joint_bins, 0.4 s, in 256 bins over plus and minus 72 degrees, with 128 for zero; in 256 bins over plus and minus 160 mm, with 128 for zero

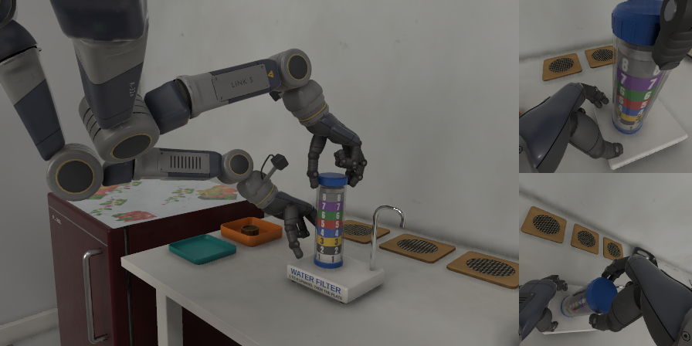R joints -56 55 65 79 -58 -67 13, 594 -91 211, 0 0 -100, 93 -38 0, 64, tips 15 6 124, 24 86 125, 7 86 125, -10 40 64, -22 39 58. L joints -15 27 -5 57 21 -39 21, 592 -46 61, -1 -54 -84, -100 0 1, 73, tips 15 -3 124, 24 -90 126, 6 -91 125, -10 -40 66, -22 -39 60. Torso joints 656. Base. Camera -76 -592 388, 67 72 -19, 73 -68 1

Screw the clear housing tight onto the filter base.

150 125 123 130 189 106 32 172 128 128 128 128 128 128 128 128 128 128 128 129 128 128 128 128 128 128 128 128 128 128 193 128 128 128 128 128 128 128 128 128 128 128 128 128 128 128 128 128 128 128
